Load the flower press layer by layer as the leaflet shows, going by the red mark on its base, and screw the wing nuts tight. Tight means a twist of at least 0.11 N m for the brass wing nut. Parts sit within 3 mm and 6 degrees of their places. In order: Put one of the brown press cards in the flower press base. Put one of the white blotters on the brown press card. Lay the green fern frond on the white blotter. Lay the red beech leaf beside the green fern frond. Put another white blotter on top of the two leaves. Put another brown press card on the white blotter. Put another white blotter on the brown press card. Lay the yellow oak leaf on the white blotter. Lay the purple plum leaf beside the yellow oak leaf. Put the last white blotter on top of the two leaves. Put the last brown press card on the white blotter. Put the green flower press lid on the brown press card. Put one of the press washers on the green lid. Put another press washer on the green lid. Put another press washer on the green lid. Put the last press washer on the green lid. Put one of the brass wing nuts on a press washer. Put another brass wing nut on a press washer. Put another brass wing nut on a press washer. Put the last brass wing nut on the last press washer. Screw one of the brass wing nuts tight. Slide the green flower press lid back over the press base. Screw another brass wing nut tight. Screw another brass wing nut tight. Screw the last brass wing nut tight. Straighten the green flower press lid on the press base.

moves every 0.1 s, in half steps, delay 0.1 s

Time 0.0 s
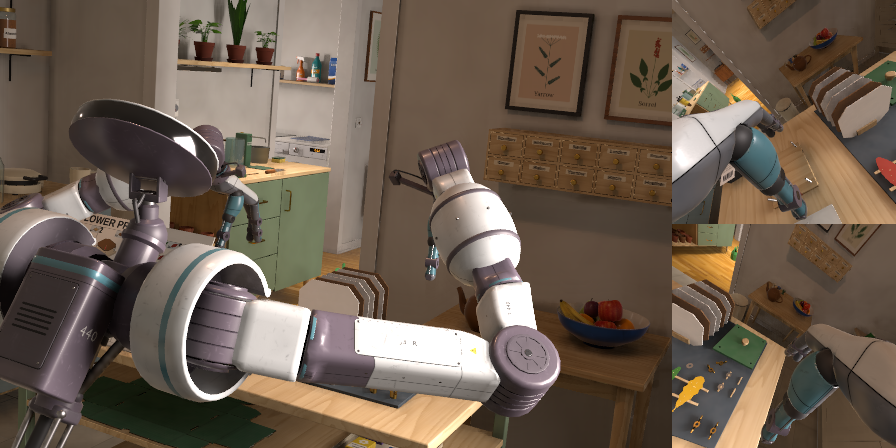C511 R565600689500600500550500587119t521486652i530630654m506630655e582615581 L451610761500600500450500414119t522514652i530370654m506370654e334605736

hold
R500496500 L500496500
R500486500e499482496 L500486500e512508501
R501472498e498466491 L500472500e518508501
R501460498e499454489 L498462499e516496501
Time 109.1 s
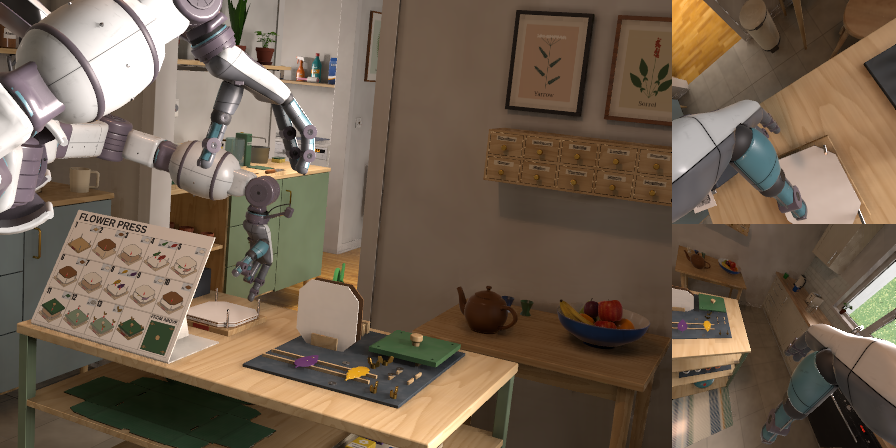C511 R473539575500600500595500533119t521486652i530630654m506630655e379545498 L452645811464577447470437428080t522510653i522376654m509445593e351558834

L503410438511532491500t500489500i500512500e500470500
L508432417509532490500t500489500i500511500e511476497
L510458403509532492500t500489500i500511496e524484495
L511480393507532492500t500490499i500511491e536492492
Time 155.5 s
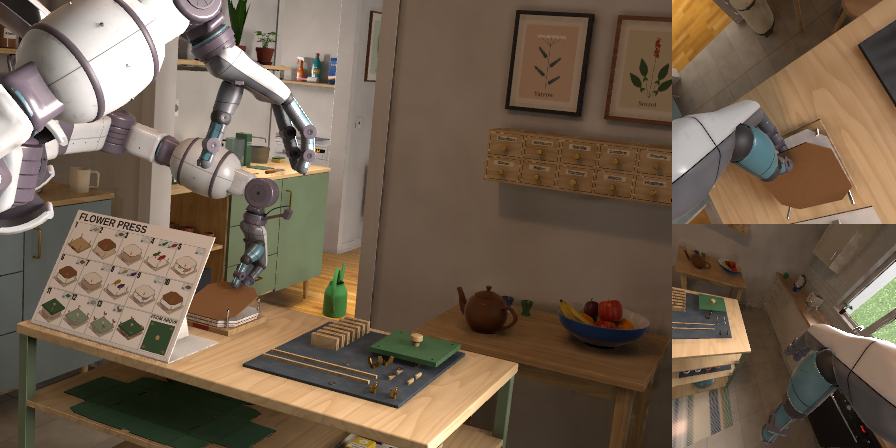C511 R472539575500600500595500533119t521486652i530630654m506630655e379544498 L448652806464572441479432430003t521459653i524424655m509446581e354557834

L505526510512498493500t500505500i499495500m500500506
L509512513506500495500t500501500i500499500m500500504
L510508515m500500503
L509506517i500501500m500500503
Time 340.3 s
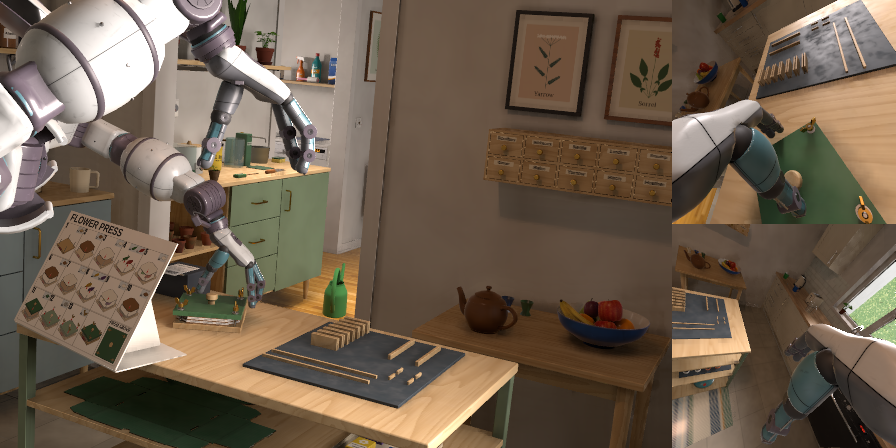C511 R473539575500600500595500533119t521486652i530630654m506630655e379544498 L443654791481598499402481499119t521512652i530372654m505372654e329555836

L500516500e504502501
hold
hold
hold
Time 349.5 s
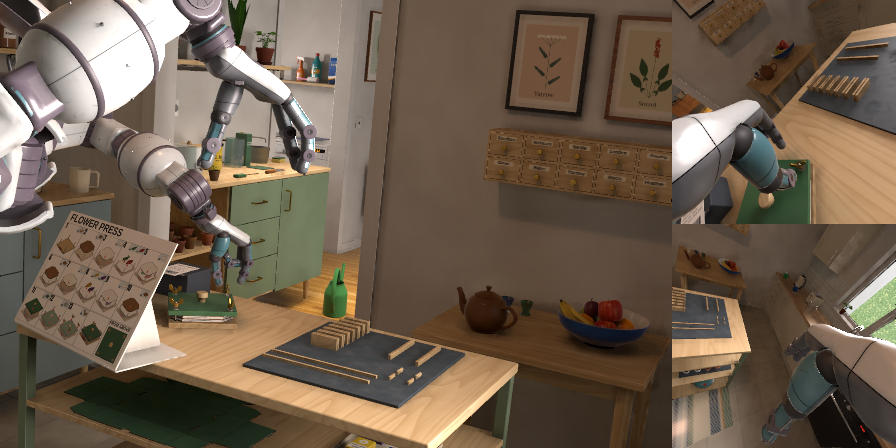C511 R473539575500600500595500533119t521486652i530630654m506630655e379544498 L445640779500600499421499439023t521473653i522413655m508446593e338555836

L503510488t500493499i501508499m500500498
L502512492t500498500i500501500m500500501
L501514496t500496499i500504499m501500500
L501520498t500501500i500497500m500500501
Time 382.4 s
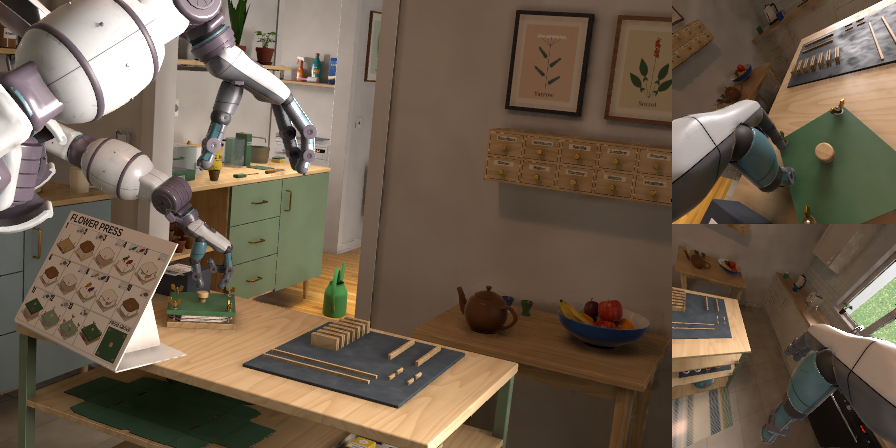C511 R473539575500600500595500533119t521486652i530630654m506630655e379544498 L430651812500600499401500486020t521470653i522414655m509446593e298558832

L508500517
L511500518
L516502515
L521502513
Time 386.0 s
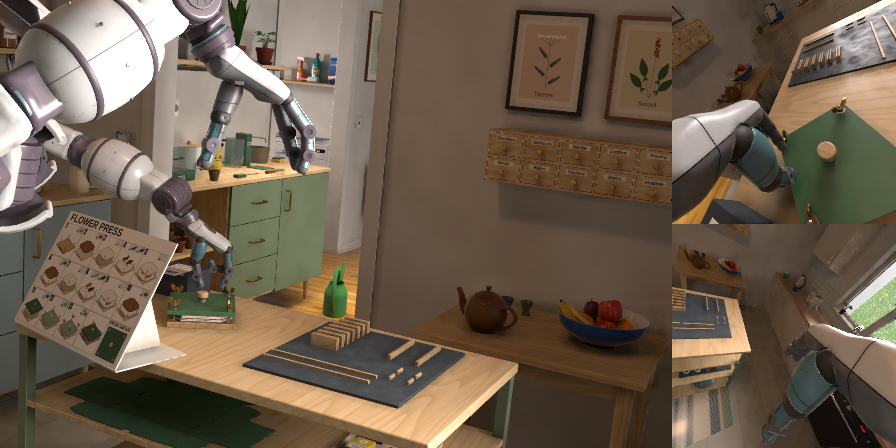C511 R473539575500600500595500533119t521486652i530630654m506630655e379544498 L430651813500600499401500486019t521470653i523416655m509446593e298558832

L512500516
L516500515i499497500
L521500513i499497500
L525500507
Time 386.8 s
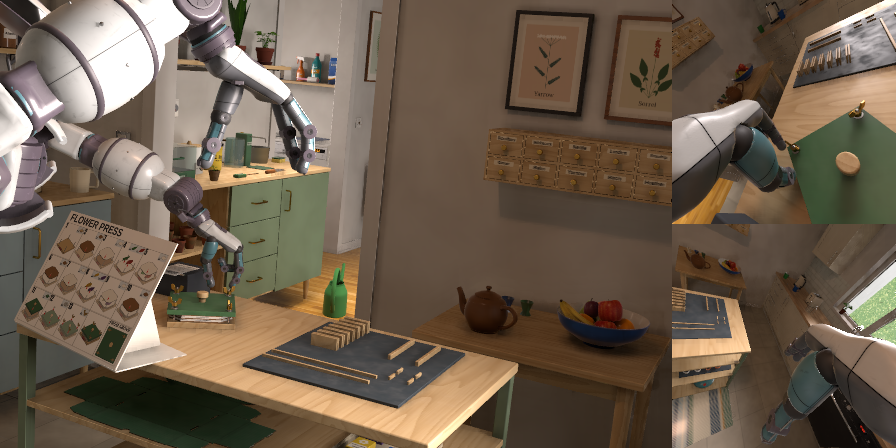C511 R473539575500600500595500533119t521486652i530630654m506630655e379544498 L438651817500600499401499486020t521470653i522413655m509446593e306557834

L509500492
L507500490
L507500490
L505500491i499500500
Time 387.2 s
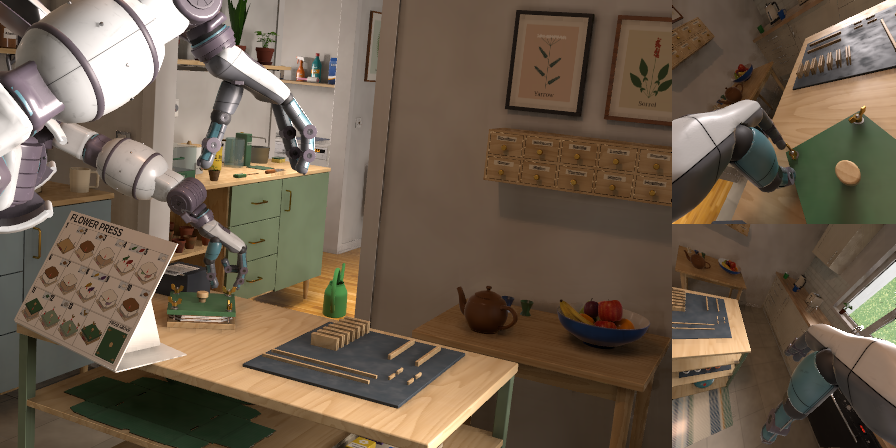C511 R472539575501600500595500533119t521486652i530630654m506630655e379544498 L439651815500600499401499485021t521470653i522412655m509446593e308557835

L502500494
L501500496i500502499
hold
Li500503499
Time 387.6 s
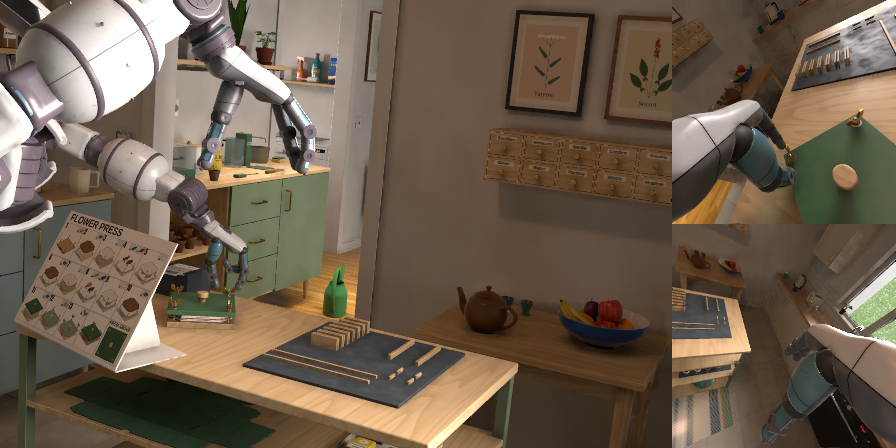C511 R473539575500600500595500533119t521486652i530630654m506630655e379544498 L440651814500600499401500486021t521470653i522412655m509446593e309557835

hold
hold
L499500496i500503500
L501500490
L500500485
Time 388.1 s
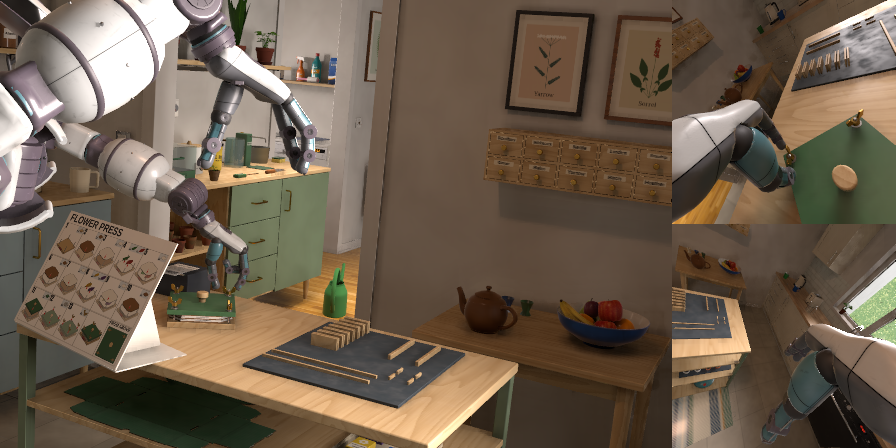C511 R473539575500600500595500533119t521486652i530630654m506630655e379544498 L440651813500600499401500485020t521470653i522413655m509446593e309557835

L498500485
L494500484
L491500483
L484500485
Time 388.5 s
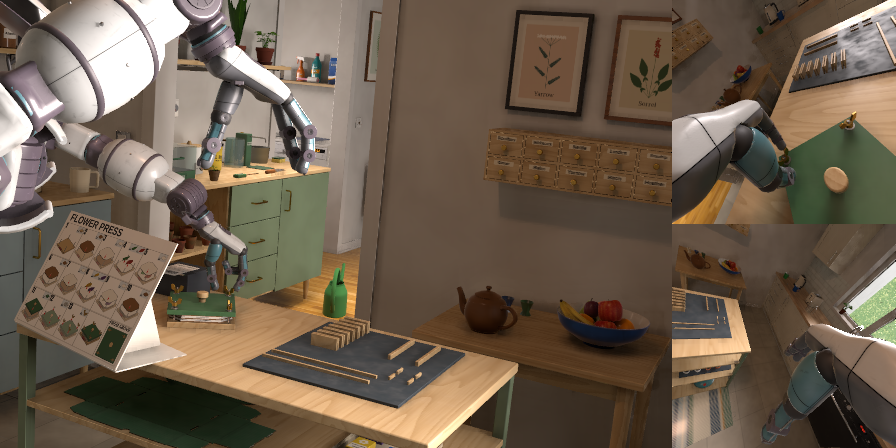C511 R473539575500600500595500533119t521486652i530630654m506630655e379544498 L439651810500600499401500486020t521470653i522414655m509446593e309557835

L479500486
L478500489
L476500495i500503499
L479500500
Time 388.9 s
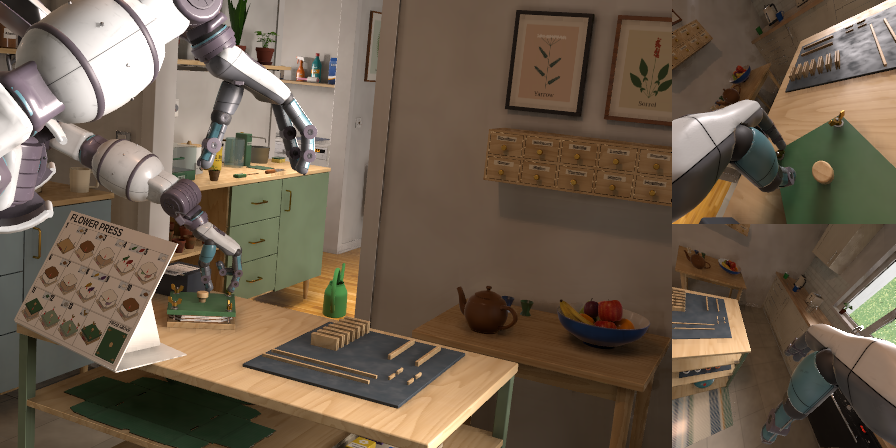C511 R473539575500600500595500533119t521486652i530630654m506630655e378544498 L435651808500600499401500486020t521470653i522413655m509446593e304558834

L482500505
L486500506
L488502507
L491502510
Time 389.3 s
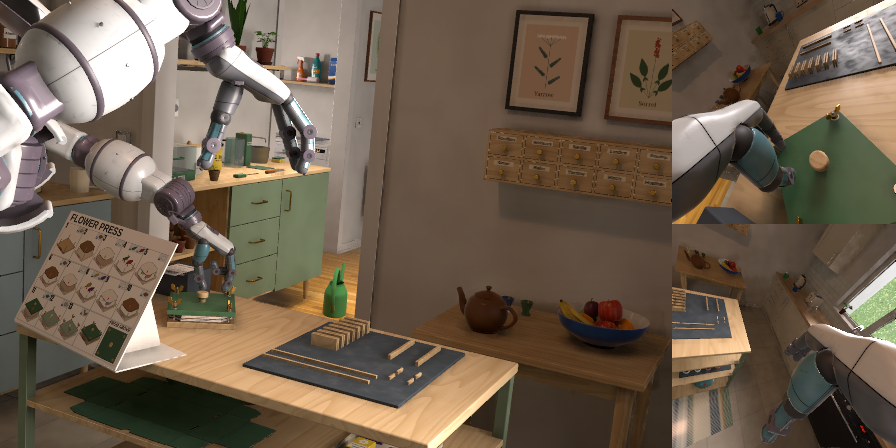C511 R473539575500600500595500533119t521486652i530630654m506630655e378544498 L431651809500600499401500486019t521470653i523415654m509446593e301558833

L493500510
L495500511i499500501
L497500512
L497500512
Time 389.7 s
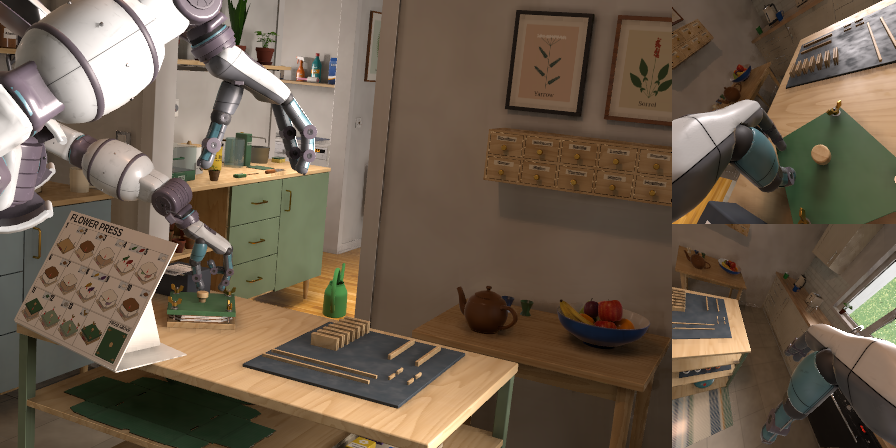C511 R473539575500600500595500533119t521486652i530630654m506630655e378544498 L430652810500600499401500486019t521470653i523415655m509446593e299558833

L498500514i499499500
L502500515
L504500516
L508500517
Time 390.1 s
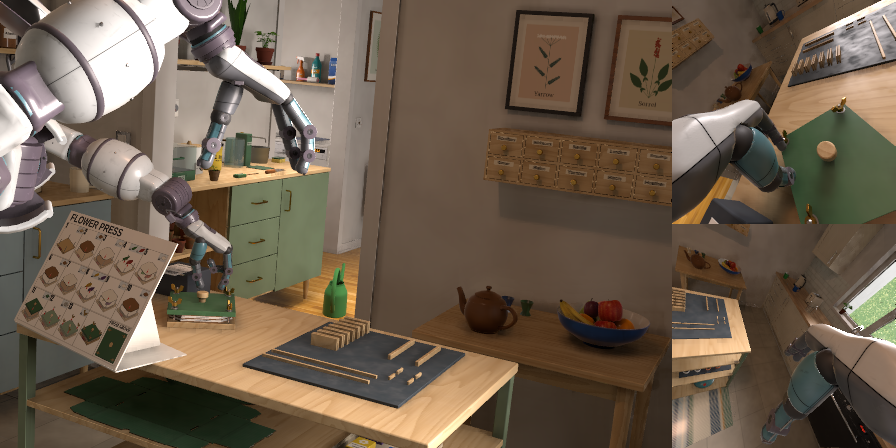C511 R472539575501600500595500533119t521486652i530630654m506630655e379544498 L430651814500600499401500486019t521470653i522415655m509446593e298558832

L514500517i499498500
L519502514
L522502511
L523500507i499496500
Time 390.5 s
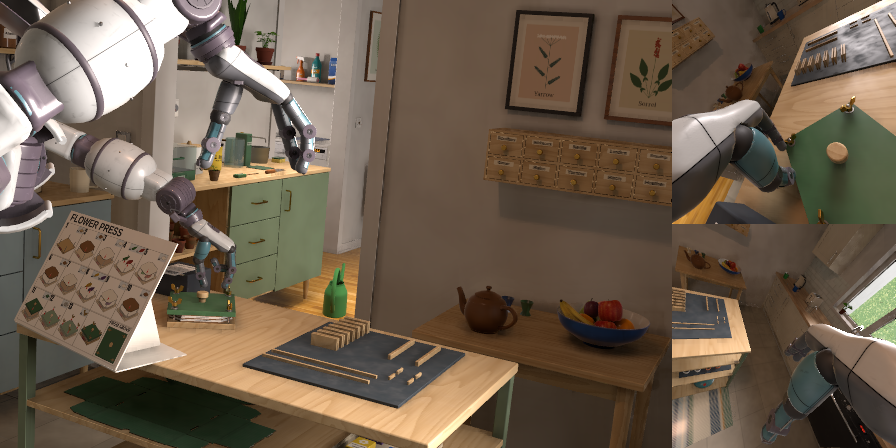C511 R472539575501600500595500533119t521486652i530630654m506630655e379544498 L433652817500600499401500486019t521470653i523416655m509446593e302558833

L524500503
L521500498
L516500494i499497500e522494504
L510500493e516492503
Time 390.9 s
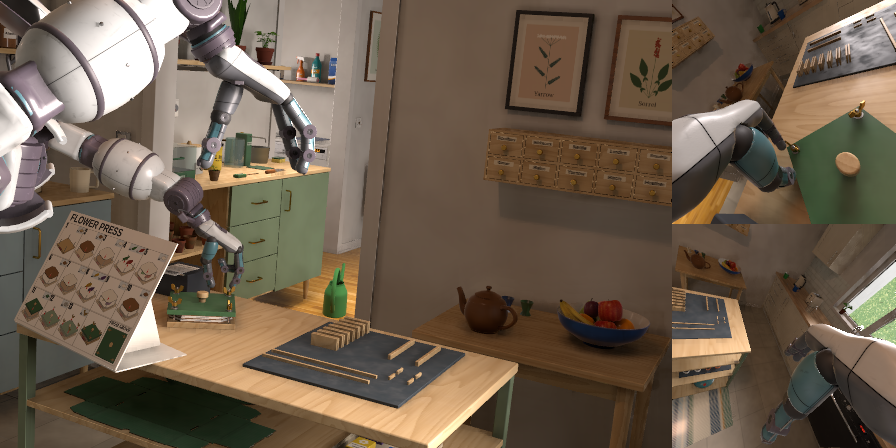C511 R473539575500600500595500533119t521486652i530630654m506630655e379544498 L437652817500600499401499486020t521470653i522413655m509446593e306557834

L510500493
L507502490
L505502489
L505500491
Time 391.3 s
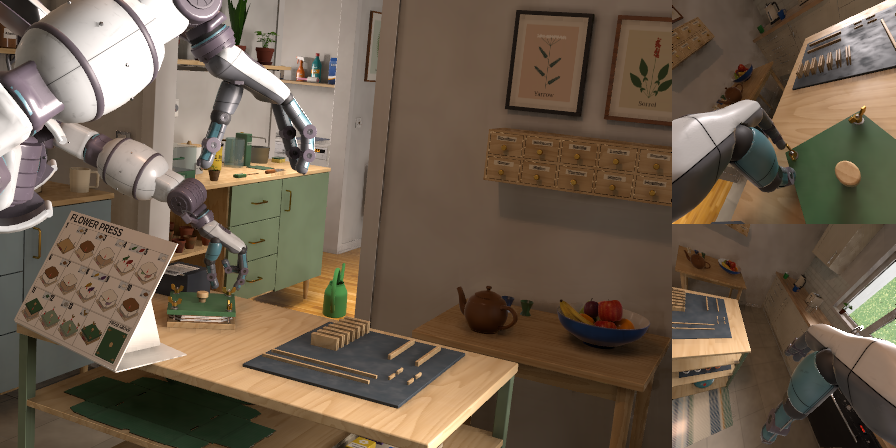C511 R473539575500600500595500533119t521486652i530630654m506630655e379544498 L439652815500600499401500486021t521470653i522412655m509446593e309557835

L503500488i500501500
L502500486
L500500485i500502500
L498500487
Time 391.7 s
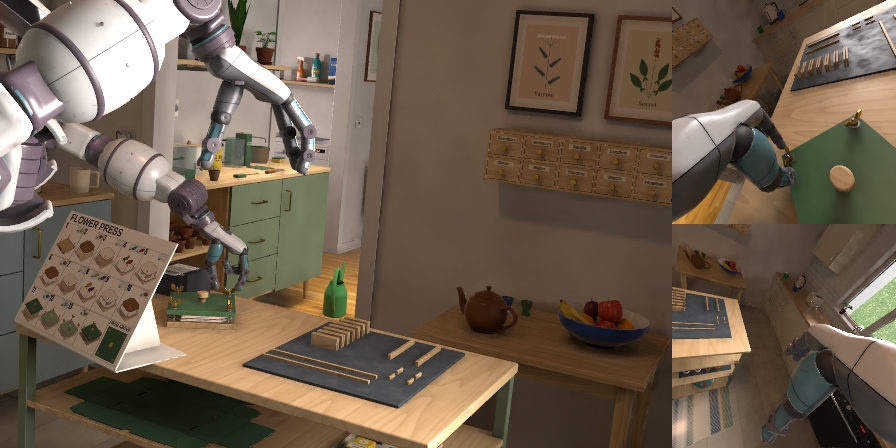C511 R473539575500600500595500533119t521486652i530630654m506630655e379544498 L440652812500600499401499486021t521470653i522412655m509446593e310557835

L496500486i500502500
Li500503500
Li500503499
L505504506
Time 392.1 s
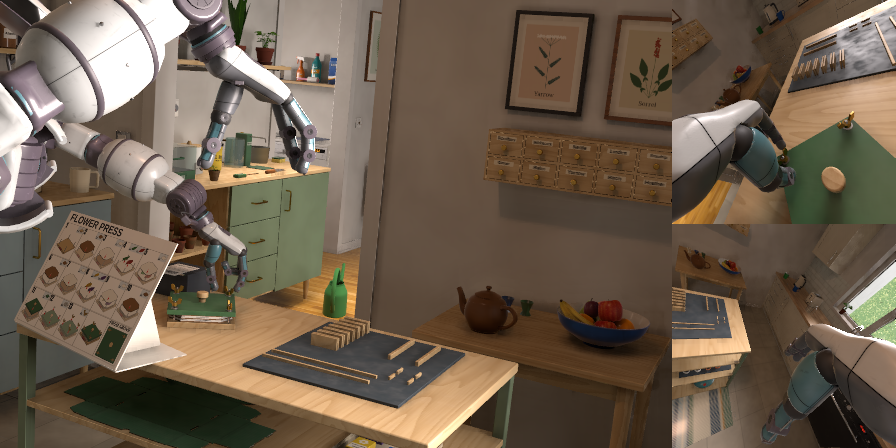C511 R473539575500600500595500533119t521486652i530630654m506630655e378544498 L439652811500600499401500486021t521470653i522413655m509446593e310557835

L509508511
L511510514i500501500
L511510512i500499501
L508506509
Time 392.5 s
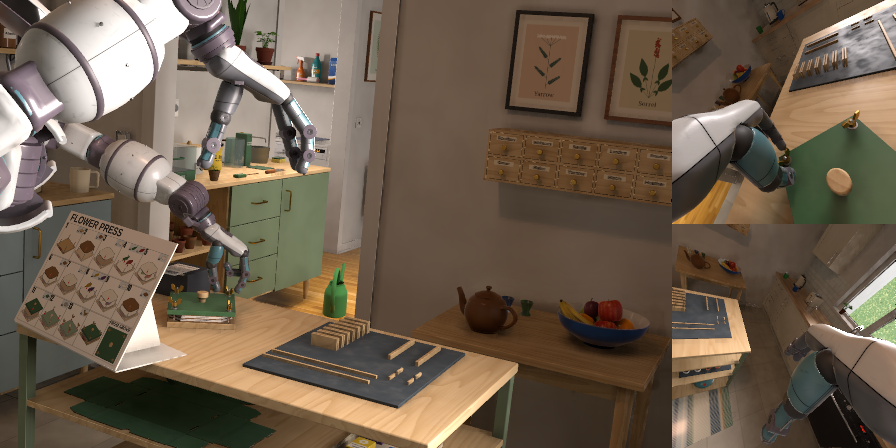C511 R473539575500600500595500533119t521486652i530630654m506630655e378544498 L442654813500600499401499486020t521470653i522414654m509446593e312557835

hold
hold
hold
hold
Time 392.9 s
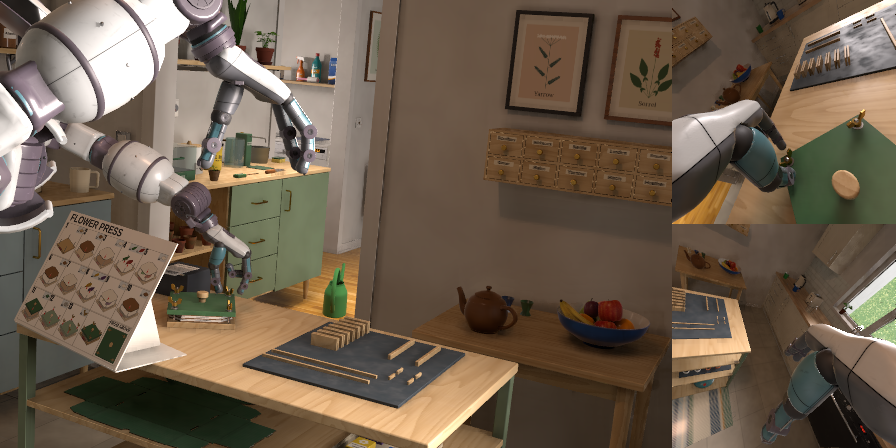C511 R473539575501600500595500533119t521486652i530630654m506630655e378544498 L442654814500600499401499486020t521470653i523413655m509446593e312557835

hold
L498500499
L496498499
hold
hold
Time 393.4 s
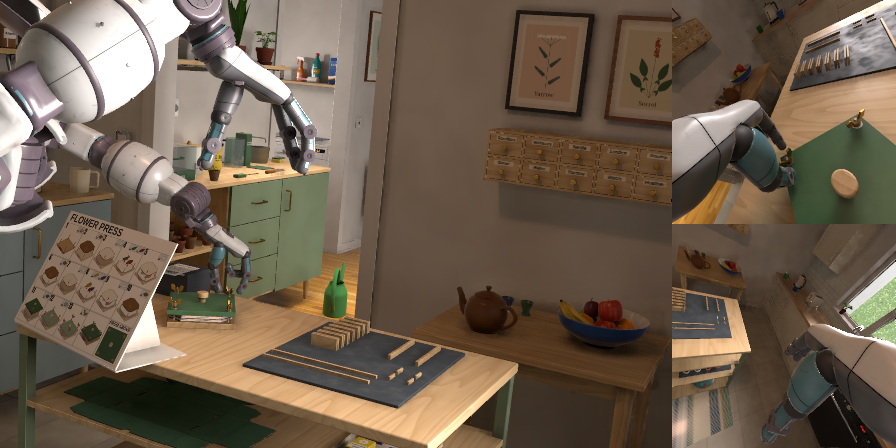C511 R473539575500600500595500533119t521486652i530630654m506630655e379544498 L441654814500600499401500486020t521470653i523413655m509446593e312557835

hold
hold
Lt500496500i500505500
Lt500494500i500506500
Li500507500
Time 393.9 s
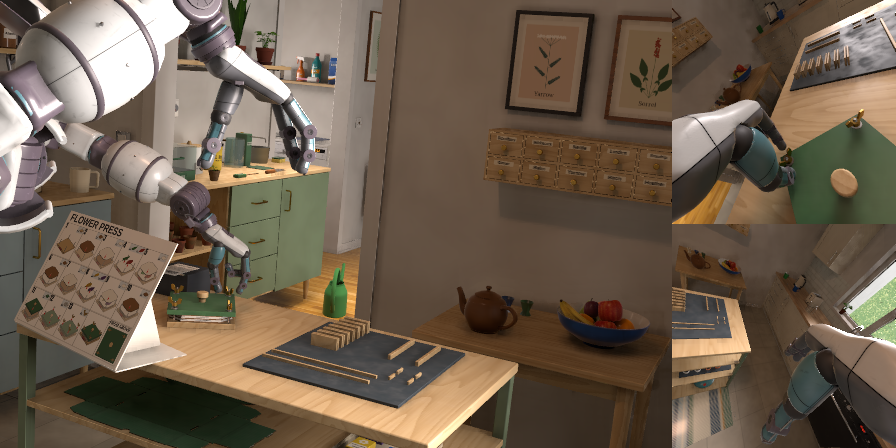C511 R473539575500600500595500533119t521486652i530630654m506630655e378544498 L441654814500600499401499486014t521466653i523418655m509446593e312557835

Lt500495500i501507500
Lt500495500i501507500
Lt500495500i501507500
Lt500495500i501506500
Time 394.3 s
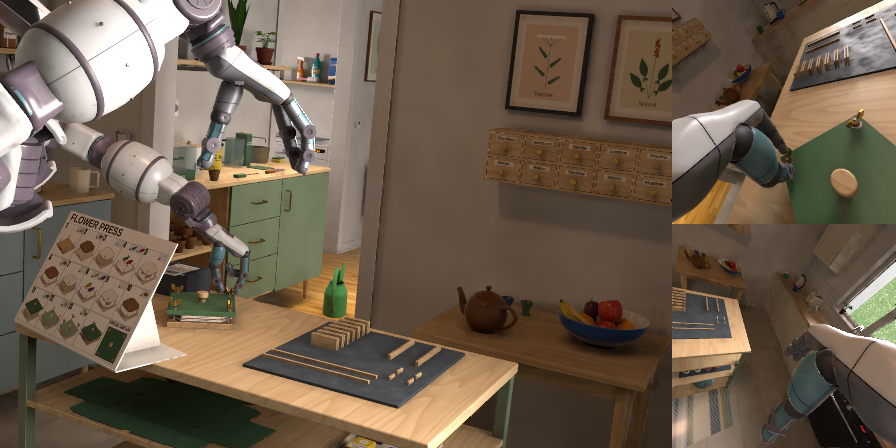C511 R473539575500600500595500533119t521486652i530630654m506630655e378544498 L441654814500600499401500486005t521461654i524425655m509446593e312557835

Lt500495500i501506500
Lt500495500i500502500
Lt500495500i500501499
L498502499t500499500i501505499
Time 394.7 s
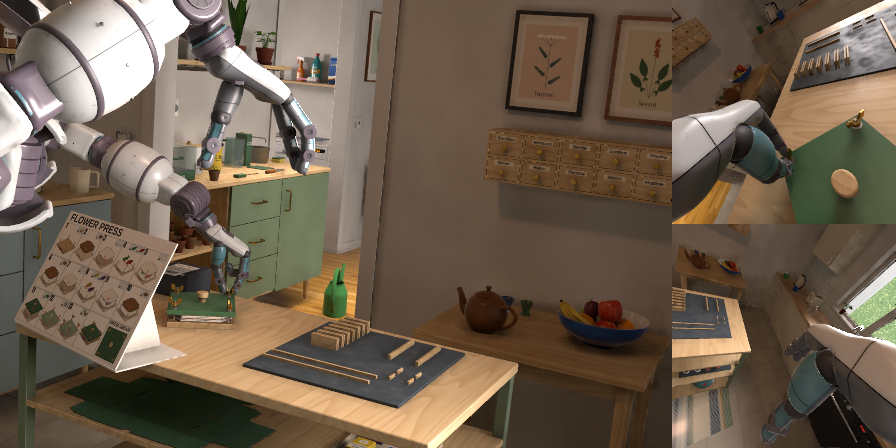C511 R473539575500600500595500533119t521486652i530630654m506630655e378544498 L441653813500600499401500486000t522456654i524427656m509446593e312557835

Lt500496498i501509498m500500499
Lt501493497i502513497m500500496
Lt501491497i502513496
L498502499m500500496
Lt500496499i501507498m500500496
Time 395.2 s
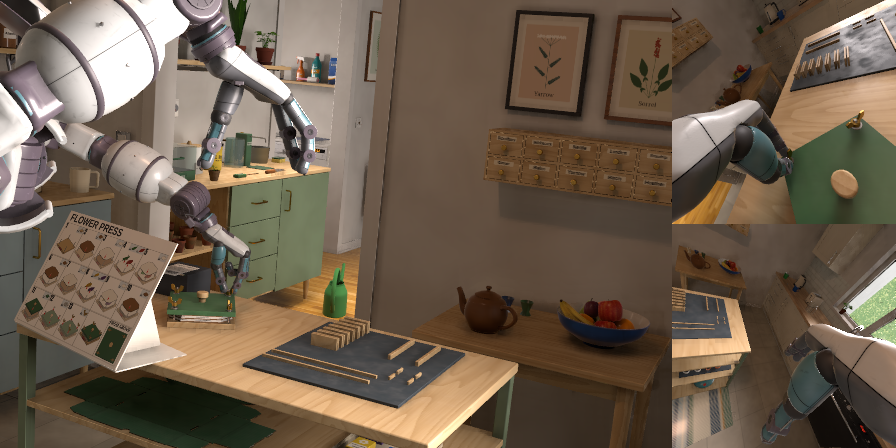C511 R473539575500600500595500533119t521486652i530630654m506630655e378544498 L442653813500600499401500486000t522454653i524430655m509446589e312557835

Li501506498m500500496
Lm500500496
hold
L498504501500510500500
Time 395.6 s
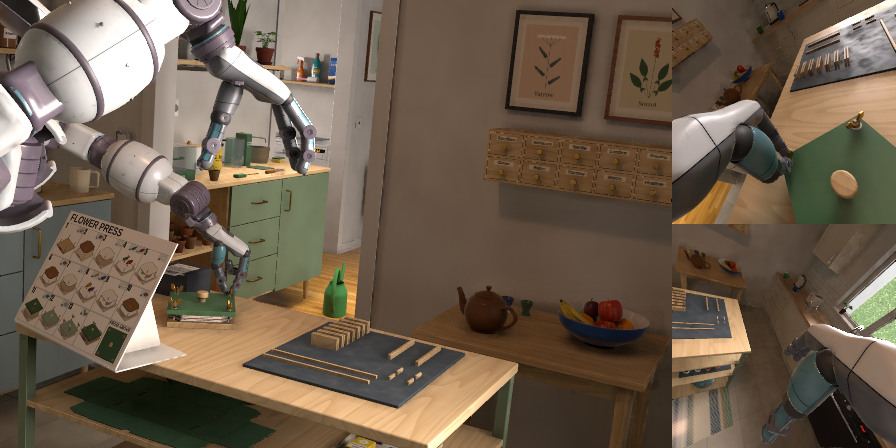C511 R473539575500600500595500533119t521486652i530630654m506630655e378544498 L442653813500600499401500486000t522453652i525431655m509446585e312557835

L498506501500524500500
L498506499500532500500
L498506501499536502500
L498506501499536502500
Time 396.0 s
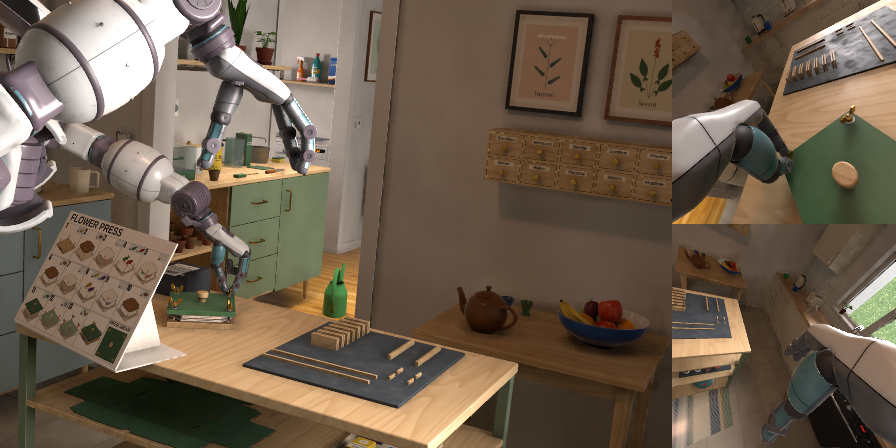C511 R473539575500600500595500533119t521486652i530630654m506630655e378544498 L442653813500600499400500503000t522453652i524431655m509446584e312556835

L498508501498536499500
L498508501498536499500e514494502
L498508501499536502500
L498508499499536502500
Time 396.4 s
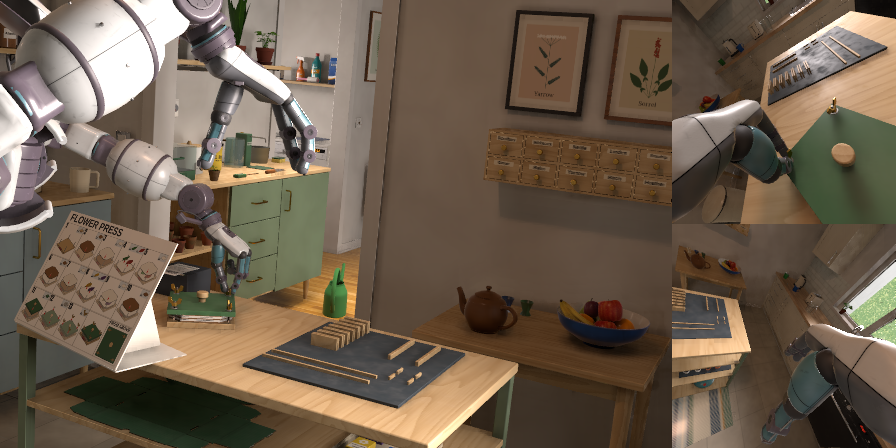C511 R472539575500600500595500533119t521486652i530630654m506630655e379544498 L442653813500600499406501533000t523454653i524430655m509446584e314556836

L498508499499538502500
L498508499500538500500
L498508499498536499500t497496499i501509497m500499499
L498508499498536501500t497495498i502510497m500499498
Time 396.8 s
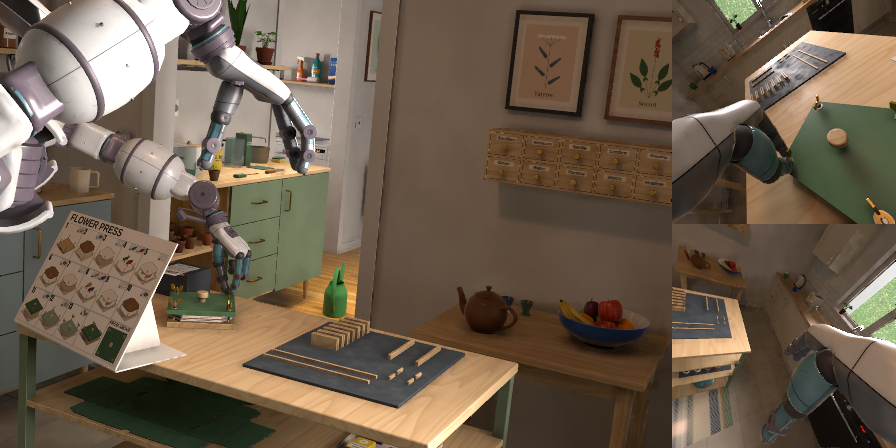C511 R473539575500600500595500533119t521486652i530630654m506630655e379544498 L442653813501600499418501557000t524454653i524429655m509446584e319556836

L498508499499538502500t497494498i502511496m500499497
L498508499499538502500
L499508498500538500500t496493498i502512496m500499497e537498501
L499508498500538500500
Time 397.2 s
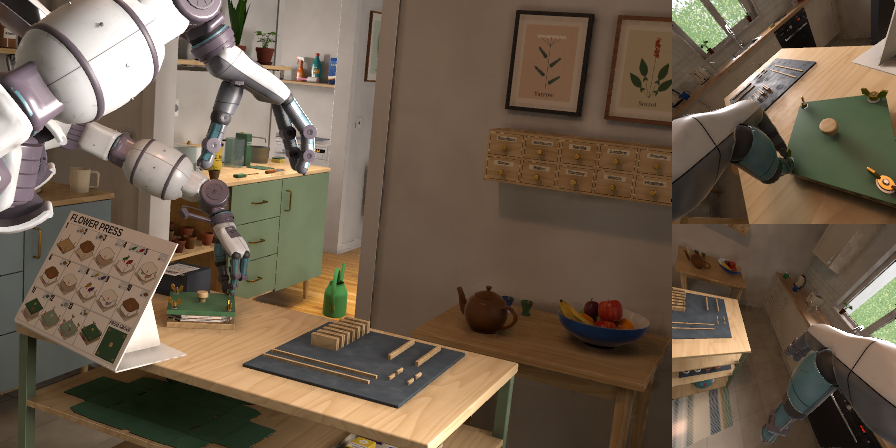C511 R473539575500600500595500533119t521486652i530630654m506630655e379544498 L442653813501600499433501574000t524455653i524430655m509445581e325556836

L498508499499538502500
L496508499499538502500
L497508497499538502500t492493498m500500499
L497508497499538502500
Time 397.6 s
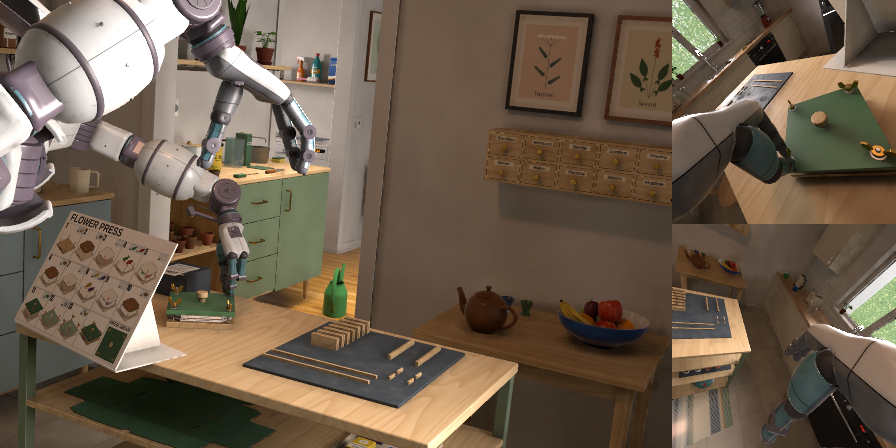C511 R473539575500600500595500533119t521486652i530630654m506630655e379544498 L442653813501600499455501589000t528455653i524428656m509444579e332557836

L496508499499538502500
L496508499499530502500t493495498i502509497m500501501e534498498
L498508501499516502500m500501503
hold
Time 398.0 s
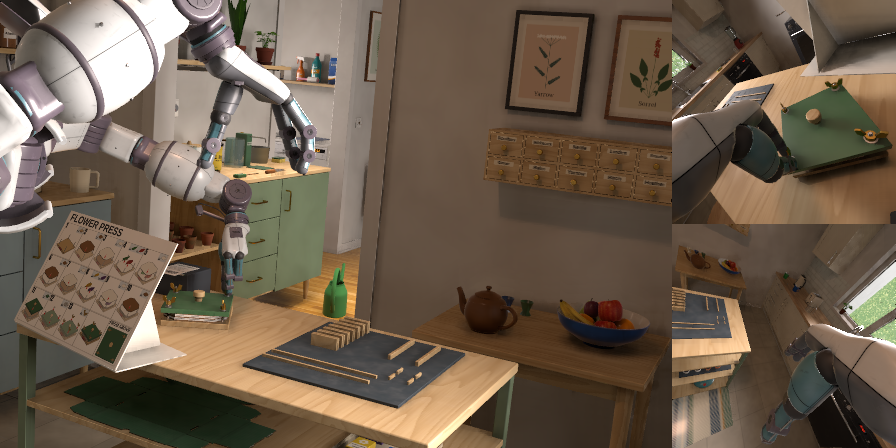C511 R473539575500600500595500533119t521486652i530630654m506630655e379544498 L442653813500600498476502597000t531456653i524428655m509445580e338557836

L500508500500504500500m500501504
hold
hold
hold
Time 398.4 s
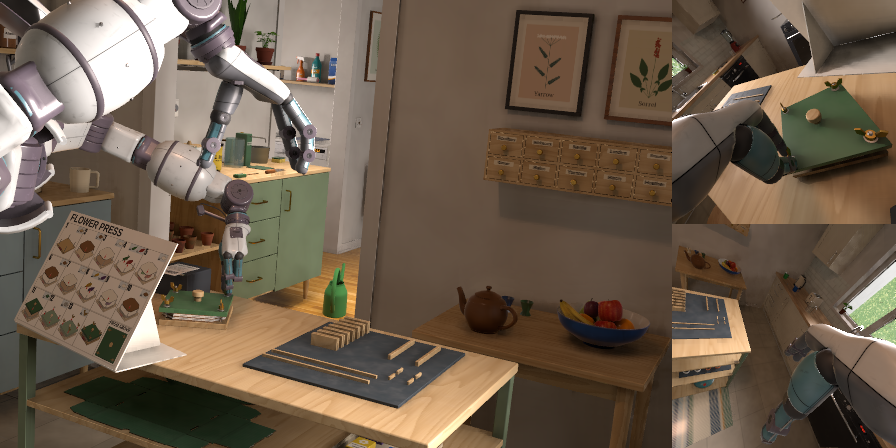C511 R472539575501600500595500533119t521486652i530630654m506630655e379544498 L442653813501600498476502597000t531456653i524428655m509446583e338557836

hold
L499506502500490500500t493497499i501507498m500500501
L499504502500476500500t492504500i500498499m500500503
L499504502500468500500t491512501i499489500
L499500502500468500500t491514501i498485500m500502506
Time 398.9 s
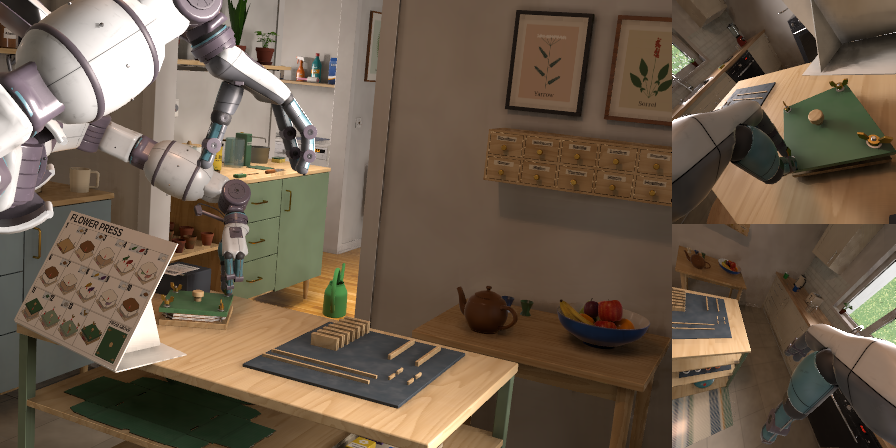C511 R472539575500600500595500533119t521486652i530630654m506630655e379544498 L442654813500600499461501592004t527460653i524426655m509446586e333557836

L500494500500472500500t493513500i498485500
L500484500500476500500t497507500i499493500m500501504
L500472500500484500500t500502500i500499500m500499502e479488500
L500462500m500499502e485486500
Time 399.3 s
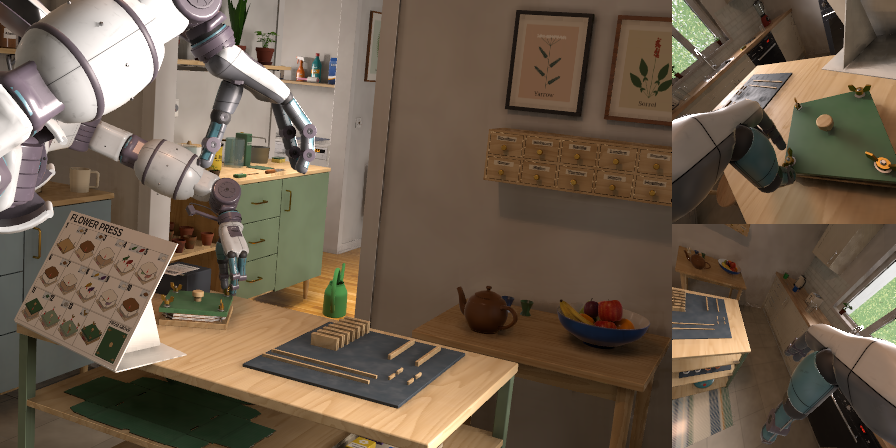C511 R473539575501600500595500533119t521486652i530630654m506630655e379544498 L442651813499600499446501584021t521472653i522412655m509447591e328556836

L500474500t501498500
Lm499499502
Lt500499500
hold
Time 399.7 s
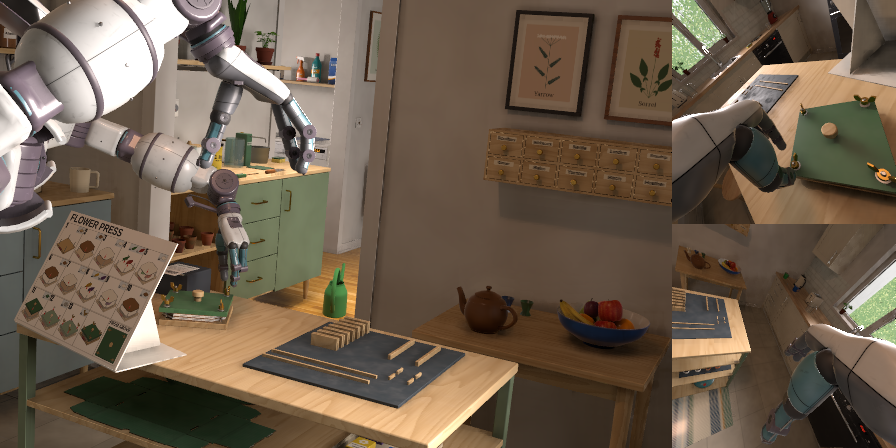C511 R472539575501600500595500533119t521486652i530630654m506630655e379544498 L442647813500600499445501584020t521470653i523414655m509446593e327555836

L497498497500502500500
L475494478500514500500
L454488459501526498500
L441488451500532500500
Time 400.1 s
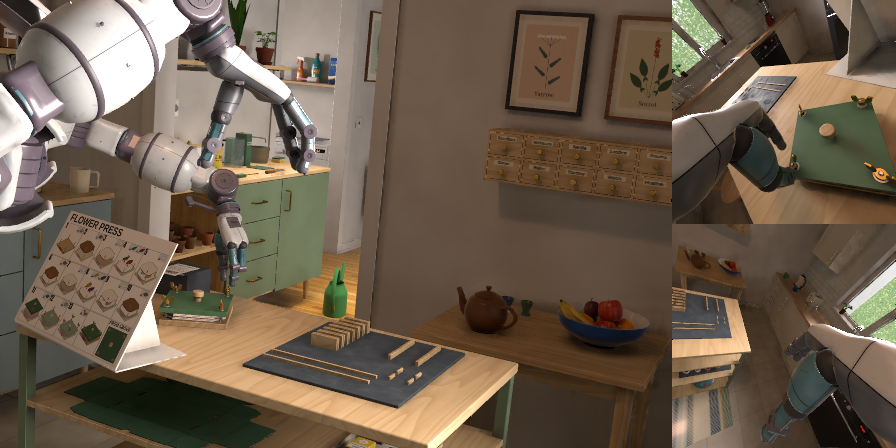C511 R473539575500600500595500533119t521486652i530630654m506630655e379544498 L438646810500600499452501587020t521470653i523414655m508446593e323555836

L441486451500534500500
L444488450499534502500
L444488450499532502500
L442488450499532502500e482492499
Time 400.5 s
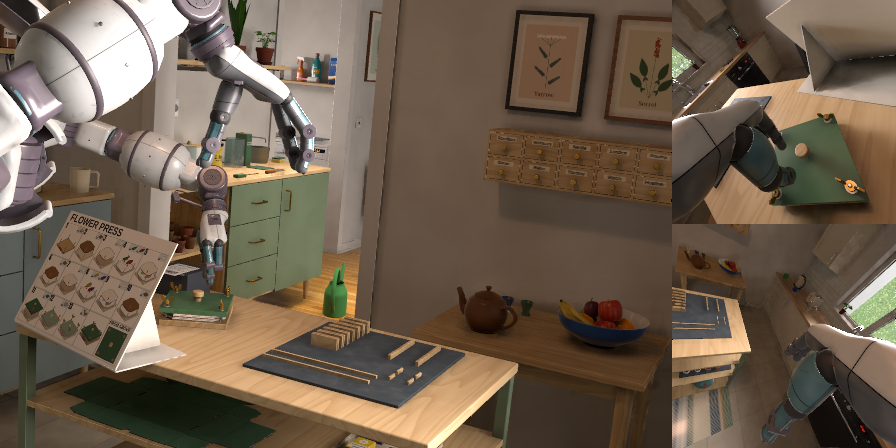C511 R472539575501600500595500533119t521486652i530630654m506630655e378544498 L426643799501600500474501597020t521470653i523414655m508446593e317556836

L441488451499532502500
L443486452499532502500
L443490452499532502500
L447500455499530502500
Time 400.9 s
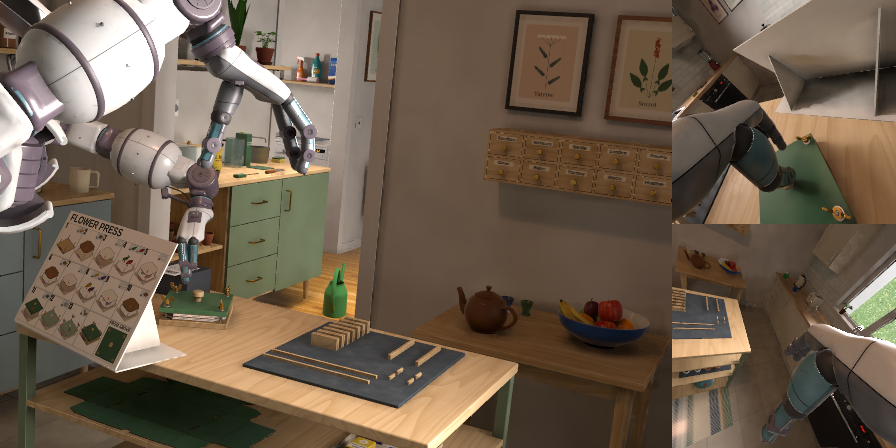C511 R472539575501600500595500533119t521486652i530630654m506630655e379544498 L414640788501600500498500600020t521470653i523414655m508446593e313555835

L455510462499528502500
L472524475498520501500
L487534488498512501500
L495526494499506502500
